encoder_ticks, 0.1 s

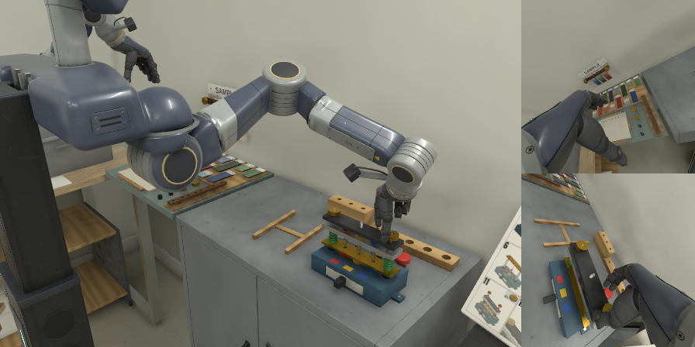R joints 2 103 111 80 -75 -92 -123, 494 -399 1057, 0 0 -100, 75 66 0, 48, tips 19 13 125, 24 76 126, 6 76 125, -10 40 66, -22 39 59. L joints 87 99 -31 117 99 -113 48, 322 330 1303, 0 -1 -100, -97 -26 0, 96, tips 15 12 123, 21 -106 124, 4 -106 125, -13 -107 122, -28 -104 102. Torso joints 667. Base. Camera -253 -840 1555, 60 69 -40, 75 -67 -2
2076,3216,3308,2957,1199,1003,648,48,19,13,125,24,76,126,6,76,125,-10,40,66,-22,39,59,3041,3173,1698,3383,3171,763,2597,96,15,12,123,21,-106,124,4,-106,125,-13,-107,122,-28,-104,102,667,0,0,2048

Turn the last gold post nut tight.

2067,3223,3317,2950,1194,1017,663,42,18,19,125,24,76,126,6,76,125,-10,40,66,-21,39,59,3041,3173,1698,3383,3171,764,2597,96,15,12,123,21,-106,124,4,-106,125,-13,-107,122,-28,-104,102,667,0,0,2048
